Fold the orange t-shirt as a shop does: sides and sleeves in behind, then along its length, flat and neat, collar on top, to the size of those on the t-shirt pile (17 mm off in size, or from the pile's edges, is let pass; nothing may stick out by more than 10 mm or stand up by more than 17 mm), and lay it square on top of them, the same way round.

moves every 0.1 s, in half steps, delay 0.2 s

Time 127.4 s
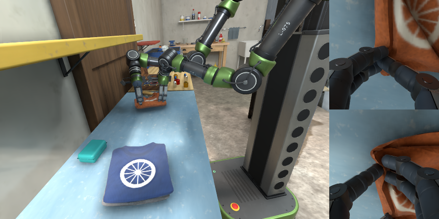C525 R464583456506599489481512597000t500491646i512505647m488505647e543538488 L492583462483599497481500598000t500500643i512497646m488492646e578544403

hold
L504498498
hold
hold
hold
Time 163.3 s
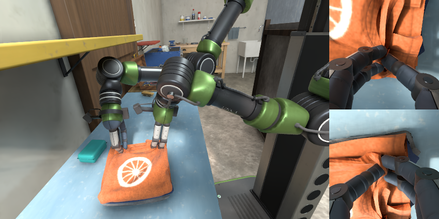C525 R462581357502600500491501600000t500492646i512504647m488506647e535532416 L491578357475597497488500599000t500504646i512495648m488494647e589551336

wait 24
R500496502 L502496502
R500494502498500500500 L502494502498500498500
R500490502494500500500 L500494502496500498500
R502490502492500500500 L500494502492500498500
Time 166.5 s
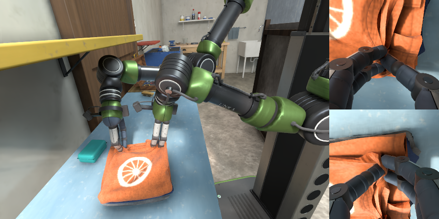C525 R461579357503600493490507599000t500492646i512504647m488506647e535533418 L491577357477597491488506599000t500504646i512495648m488494647e587550337

R494490506480498497500 L500494510484500497500
R494490508480498497500 L502496510482498495500
R494492506480498497500t500525486 L503496512482498495500
R494494508482498497500 L502496512482500497500
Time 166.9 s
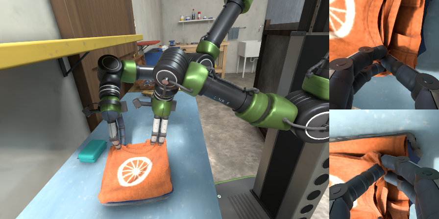C525 R460577358505598482489519598000t500492646i512504647m488506647e534533420 L491576358480596481488517598000t500504646i512495648m488494647e585550338

R494496508482500499500 L501496512484500497500i500521489
R492498508482500499500 L501498512484500497500
R492500508484500499500 L500500510486500497500
R492500506486498499500 L502502510488500497500
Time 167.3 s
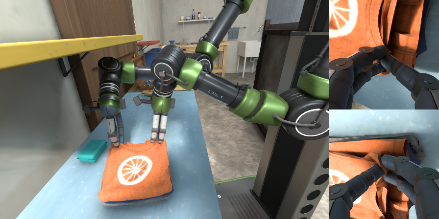C525 R459576359506595471489530595000t500492646i512504647m488506647e534534423 L491576360482594471488527596000t500504646i512495648m488495647e582549340

R492500506490498498500 L502502510492500498500
R494500504492498498500 L502502510494500498500
R494502504 L502502510
R494502504 L502502508
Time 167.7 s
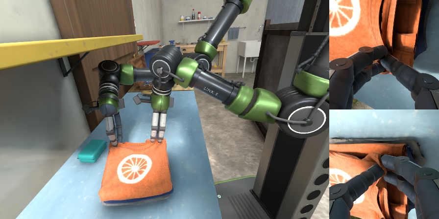C525 R457577359508593464489536592000t500492646i512504647m488506647e533533425 L491576362483592465489533594000t500504646i512495648m488495647e580549342

R496502504 L502502506
R496502504 L502502506
R498502504 L504502504
R498502502 L504502504
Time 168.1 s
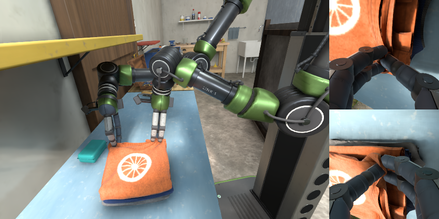C525 R456578360508593464489537592000t500492646i512504647m488506647e532533425 L491577363484592465489534594000t500504646i512495648m488495647e580549342

hold
hold
L502500500
hold
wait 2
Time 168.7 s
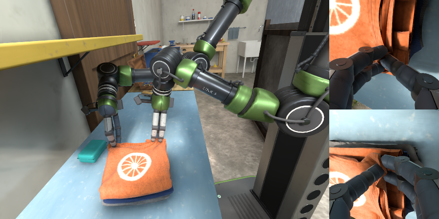C525 R456578360508593464488537592000t500492646i512504647m488506647e531533425 L491577363484592465489534594000t500504646i512495648m488495647e580549342

Rm500481490 Lt500476485
R502498502502500502500t500517490i500489493m500488493 L502500502502500500500t500484490i500513493m500511494
R502498504506500502500t500501497i500503498m500502498 L502500504504498500500t500502497i500497498m500497498
R504500506508500502500t500489500i500513500m500512500 L500500504506498500500t500513499i500489499m500488500
R504500506510502502500t500487500i500515500m500513500 L500500504508498500500t500516500i500487500m500486501
R504500506510502502500t500486501i500514501m500513501 L498502506510500500500t500517501i500485500m500487501
R504500506512500501500t500494500i500506500m500505500 L498502506512500499500t500507500i500492500m500494500
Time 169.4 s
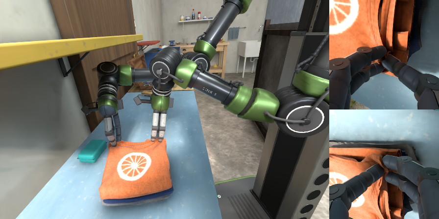C525 R456578361507594467488534593007t500487645i512511646m488512646e532533425 L491578364484593467488531594004t500511645i512490646m488489646e580549342

R504500506512500501500t500499500 L498502506512500499500t500502500i500497500m500498500
R504500506512500501500i500499500m500499500 L498502504512498499500
R504500506512500501500 L500502504510498500500t500499500m500501500
R504500506512500501500 L500502506510500500500
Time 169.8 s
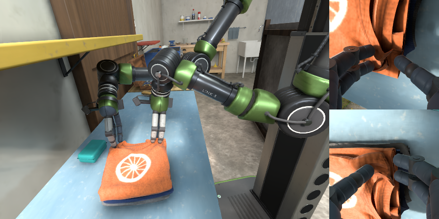C525 R456578362506596473488527595024t500479645i512520647m488520646e532533424 L490578365484595474488525596024t500521645i512480646m488480646e580549341

R502500506510500502500 L500502508508500500500
R500500508508500502500 L500500510506500500500
R501500512 L501500512504500500500
R501498514 L501500514
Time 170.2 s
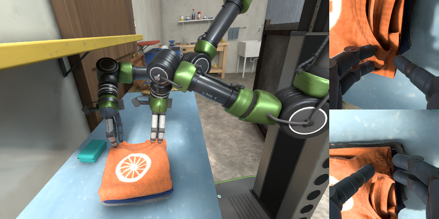C525 R457579363505598480488521597022t500479645i512519647m488519646e532533423 L490579366485597479488519597022t500521645i512481646m488481646e580549341

R501500516 L501500516502500500500
R501498516 L499498518
R501498516 L499498520
R501498516 L499498520
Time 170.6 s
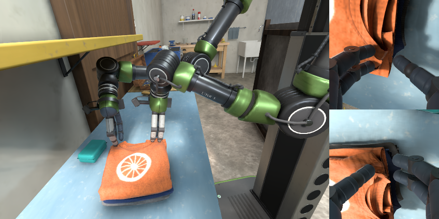C525 R456579366505598481488519597022t500479645i512519647m488519646e533533424 L490579368485597480488518598022t500521645i512480646m488481646e580548342

R501498518 L499498520
R501500518 L499498518
R499498518 L501500518
R499500516 L501500518
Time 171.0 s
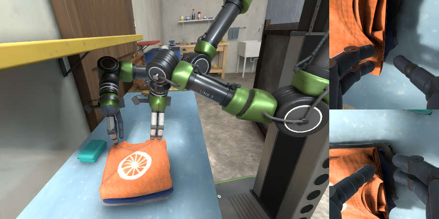C525 R456579369505598481488519597022t500479645i512519647m488519646e533534425 L489579372485597480488518598022t500521645i512480646m488481646e578548343

R501498516 L501500518
R501498514 L499498516
R501498514 L501498514
R501498512 L501498512
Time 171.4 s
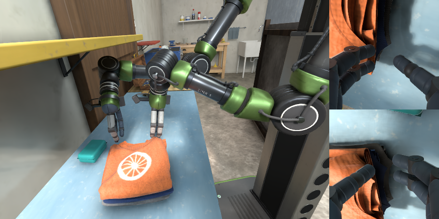C525 R456579372505598481488519597022t500479645i512519647m488519646e533534426 L489579375485597480488518598022t500521645i512481646m488481646e578548344

R502498510 L500498510
R502498506 L500498508
R502498504 L500498506
R500496502 L502498504
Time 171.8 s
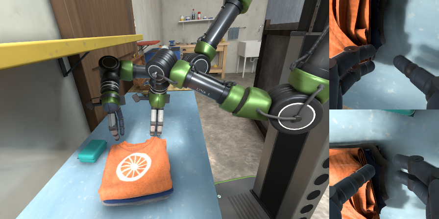C525 R455579374505598481488519597022t500479645i512519647m488519646e533534427 L488579377485597481488518598022t500521645i512481646m488481646e577547344

R500494502 L502494502
R500490504 L502492504
R502488506 L500488504
R502486506 L500486506
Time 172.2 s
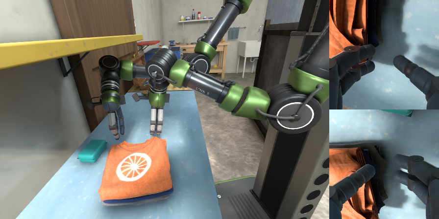C525 R455578374505598481488519597022t500479645i512519647m488519646e533534427 L488579378485597481488518598022t500521645i512481646m488481646e577547345

R502486506 L502486504
R502488504 L502488504
R502490502 L502492504
hold
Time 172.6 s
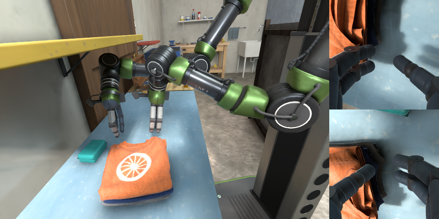C525 R455576375505598481488519597022t500479645i512519647m488519646e533534428 L488576379485597481488518598022t500521645i512481646m488481646e576547345

hold
L502498500
hold
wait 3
L502498498
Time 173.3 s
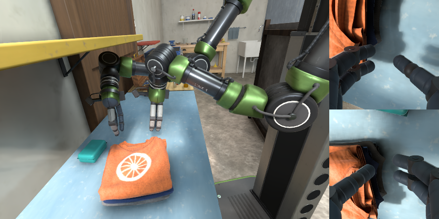C525 R455576375505598481488519597022t500479645i512519647m488519646e533534428 L488576379485597481488518598022t500521645i512481646m488481646e576547345

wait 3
Rt500495500i500505500m500505500 L504498498t500505500i500495500m500495500
Rt500487500i500513500m500513500 L506496498500500502500t500513500i500487500m500486500
Rt500479500i500521500m500521500 L510492496t500521500i500479500m500479500
Rt500475500i500526500m500526500 L514490495500500504500t500525500i500474500m500474500
R502498500t500473500i500528500m500528500 L520486493t500522500i500477500m500477500
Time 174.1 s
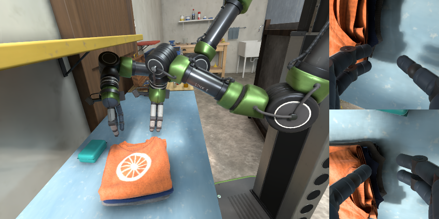C525 R455576375505598481488519597044t500468645i512530647m488530647e533534428 L489575379485597481488518598045t500532645i512470647m488470647e576547345

Rt500476500i500525500m500525500 L526482491502500504500
R500498502 L529478487502500506500
R500498502498500500500i500508499 L533476483502500506500
L537474478502502508500
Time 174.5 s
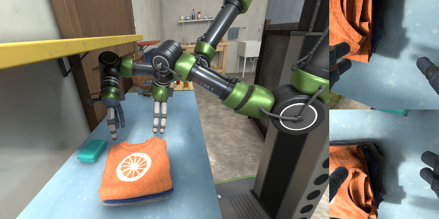C525 R455576376505598481488519597104t500439646i512560647m488560647e533534428 L492572377482597482487516598088t500553645i512448647m488448647e580548344

R502498502 L543472474502502508500
R500498504498500498500 L545472466502500510500
R500496504 L548474458502500510500
R500496504 L546478450502500510500
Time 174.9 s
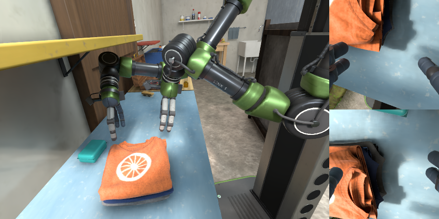C525 R455576376506598480488521597109t500436646i512563647m488562647e533534428 L499568373477596483487514598089t500554645i512447647m488447647e588550341

R500496502498500500500 L544482446502502510500
R500498504 L538486442502502510500
R500498504498500500500 L535490438502500510500
R500498504498500500500 L531494437502500510500
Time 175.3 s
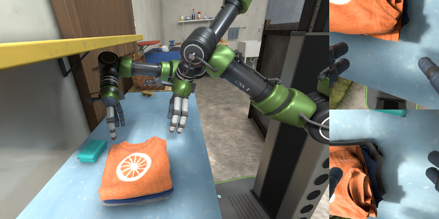C525 R455575376506598479488522597109t500436646i512563647m488562647e532534429 L506564364471595485487511598089t500554645i512447647m488447647e598552336

L529496435502500510500
R500496504498500500500 L525498435502502510500
R500496504498500500500 L523500433502500510500
L521502433502500510500
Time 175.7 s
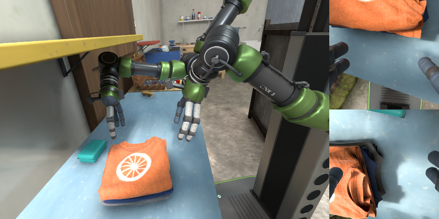C525 R454575377506597478488523597109t500436646i512563647m488562647e532534429 L511564353465593487487508599089t500554645i512447647m488447647e608552334

R500498504498500500500 L521502433502500510500
R500498504498500500500 L519502433502502512500
R500498504496500500500 L517500431503502512500
L515502431502500510500
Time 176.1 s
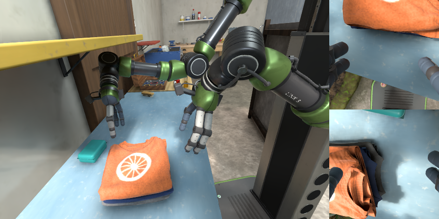C525 R454575378506597477488524596109t500436646i512563647m488562647e532534430 L514564341459591490487506599089t500554645i512447647m488447647e616551336

R500498504 L513502431502500510500
L511502435502500510500
R500498504498500500500 L511502439502500510500
R500498502 L510502446500500508500
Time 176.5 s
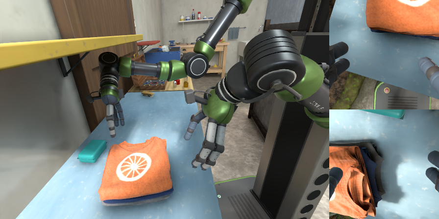C525 R454575378506597475488525596109t500436646i512563647m488562647e532534430 L516564329453588492487503599089t500554645i512447647m488447647e620551340

R500498504 L510502452500500506500
R500498504498500498500 L508502460500500506500
L507500466502500506500
L505500472
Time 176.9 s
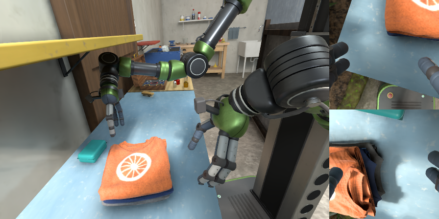C525 R453575378507596474488526596109t500436646i512563647m488562647e531534430 L518565320449586493488501599089t500554645i512447647m488447647e619551342

L503500478500500504500
L503500484
L504500490
R502496502
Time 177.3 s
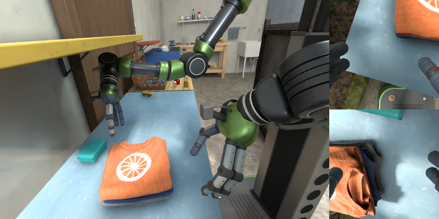C525 R453575379507596474489527596109t500436646i512563647m488562647e531533430 L518565315447585493488500599089t500554645i512447647m488447647e618551343

hold
hold
hold
R504500500
R508500500
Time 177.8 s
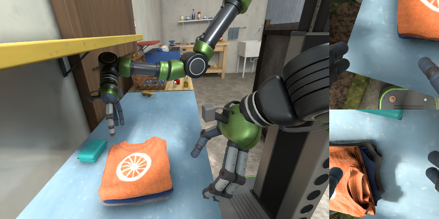C525 R453574379507596474489527596109t500436646i512563647m488562647e531533430 L518565315447585493487500599089t500554645i512447647m488447647e618551343

R514500499
R522500499
R530502499
R536502498
R540504500
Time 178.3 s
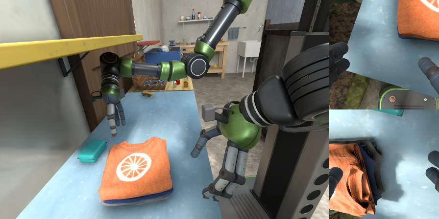C525 R456575378507596474489527596109t500436646i512563647m488562647e534535431 L518565315447585493487500599089t500554645i512447647m488447647e618551343

R542506500
R544508498
R544510498
R542512498
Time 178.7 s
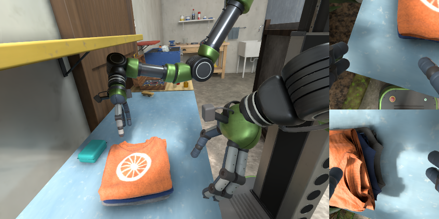C525 R462576378507596474489527596109t500436646i512563647m488562647e540539432 L518565315447585493487500599089t500554645i512447647m488447647e618551343

R540516498
R534520499
R530524499
R520526501
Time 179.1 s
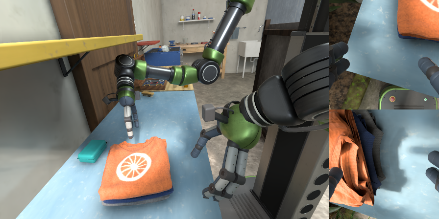C525 R470578378507596474489527596109t500436646i512563647m488562647e547543433 L518565315447585493487500599089t500554645i512447647m488447647e618551343

R512524499
R506518500
R502512500
hold
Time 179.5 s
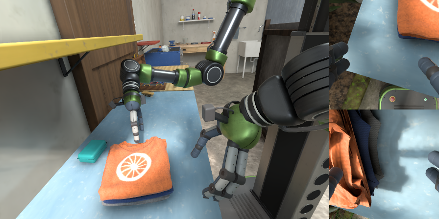C525 R473583378507596474489527596109t500436646i512563647m488562647e549544433 L518565315447585493487500599089t500554645i512447647m488447647e618551343

hold
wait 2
R504500502
hold
R504504502
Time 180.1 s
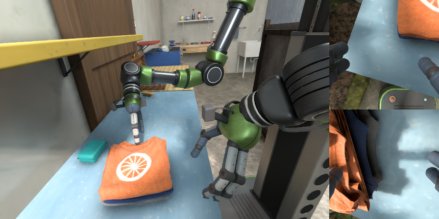C525 R473584378507596474489527596109t500436646i512563647m488562647e549544433 L518565315447585493487500599089t500554645i512447647m488447647e618551343

R502504502
R502506500
R502506500
R502506500
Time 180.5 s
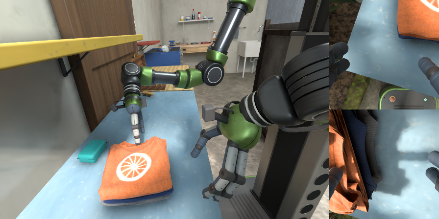C525 R473585378507596474489527596109t500436646i512563647m488562647e550544433 L518565315447585493487500599089t500554645i512447647m488447647e618551343

R502506502
R500504502
R500506502
R500504500
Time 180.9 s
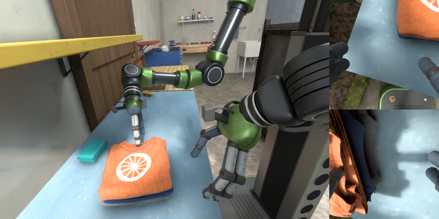C525 R473586378507596474489527596109t500436646i512563647m488562647e550544433 L518565315447585493487500599089t500554645i512447647m488447647e618551343

R502504500
R502502500
hold
hold
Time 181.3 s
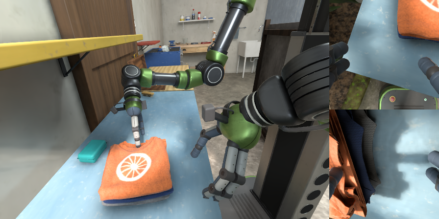C525 R473587378507596474489527596109t500436646i512563647m488562647e550544433 L518565315447585493487500599089t500554645i512447647m488447647e618551343

hold
R502500500
R502502500t500499500
R502504502
hold
R500502506
R500500508
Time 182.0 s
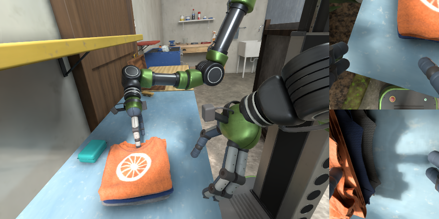C525 R473587378507596474489527596110t500436645i512563647m488562647e550544433 L518565315447585493487500599089t500554645i512447647m488447647e618551343

R500500510
R501500512t500502500
R500500510
R500500510t500503501
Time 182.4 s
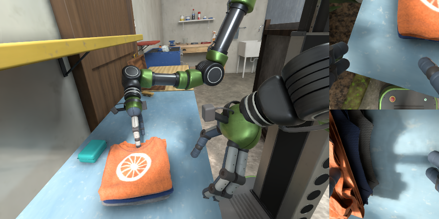C525 R473588379507596473489527596112t500434645i512563647m488562647e550544434 L518565315447585493487500599089t500554645i512447647m488447647e618551343

Rt500504501
hold
hold
Rt500504501
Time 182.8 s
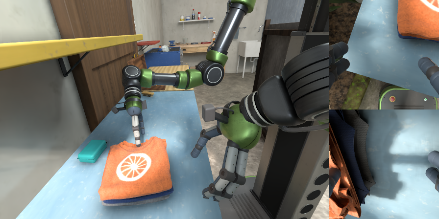C525 R473588380507596473489527596111t500434645i512563647m488562647e550544434 L518565314447585493487500599089t500554645i512447647m488447647e618551343

Rt500505501
R502500504
hold
R500500508t500505502
R500500510
R501500512
R502500512
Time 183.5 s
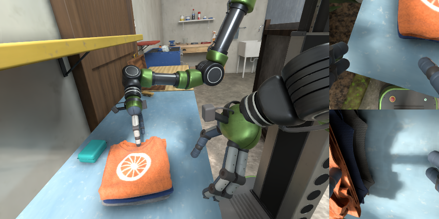C525 R472588381507596473489527596110t500435645i512563647m488562647e550544434 L518565314447585493487500599089t500554645i512447647m488447647e618551343

R502500512
R502500512t500505501
hold
R502500506t500505501
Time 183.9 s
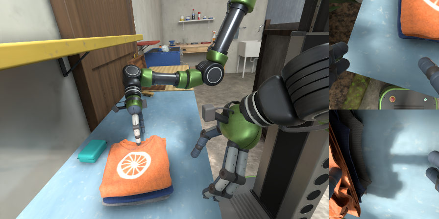C525 R473588383507596473489527595110t500435646i512563647m488562647e550545435 L518565315447585493487500599089t500554645i512447647m488447647e618551343

R502502504t500505501
hold
hold
hold
hold
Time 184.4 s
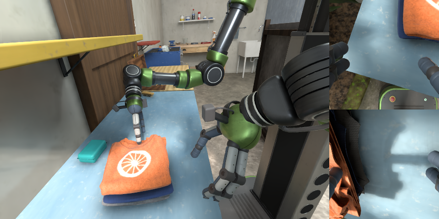C525 R473588383507596473489528595109t500436646i512563647m488562647e550545435 L518565314447585493487500599089t500554645i512447647m488447647e618551343

R500502502504500500500
hold
R500502500
Rt500505501
R498504498
R498504496
R498502494
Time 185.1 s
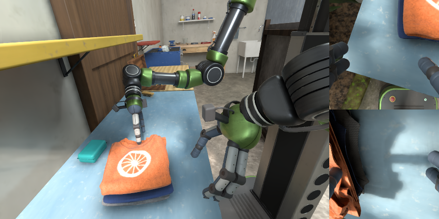C525 R473588383508596474488527596109t500436646i512563647m488562647e550544435 L518565315447585493487500599089t500554645i512447647m488447647e618551343

R498502494
R500500502500500500500
R502502504t500503500
R502502504502502500500t500502500
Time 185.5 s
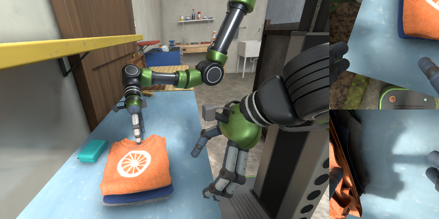C525 R472587382508596474488527596107t500438646i512563647m488562647e549544435 L518565315447585493487500599089t500554645i512447647m488447647e618551343

hold
hold
hold
R500504500t500502501
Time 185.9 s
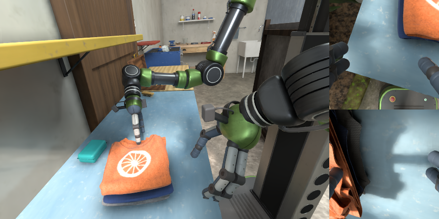C525 R472588383508596474488527596108t500437645i512563647m488562647e550544435 L518565315447585493487500599089t500554645i512447647m488447647e618551343

R500504500502500502500
R500504500
R500504498
R500504496t500502501
R498504494
R498504494
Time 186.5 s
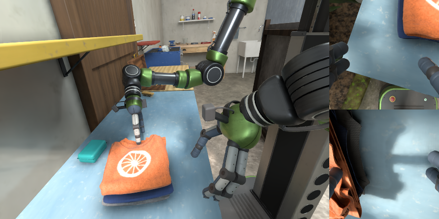C525 R472588383507596474488527596109t500436645i512563647m488562647e550544435 L518565315447585493487500599089t500554645i512447647m488447647e618551343

R498504492
R500506494504502500500
R500506494t500501501
hold
